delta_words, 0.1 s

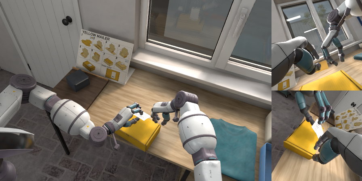R 164 999 665, 6 100 -4, -83 7 55, 19, tips 21 38 154, 30 78 155, 5 78 155. L 41 949 663, 62 61 49, -35 78 -53, 19, tips 22 -41 151, 30 -77 153, 6 -83 153. Base. Camera 1895, 2 75 67, 100 -3 0

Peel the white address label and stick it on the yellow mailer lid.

R down 1 open 1t500500500 L down 1 close 5t500497500i500503500m500504500
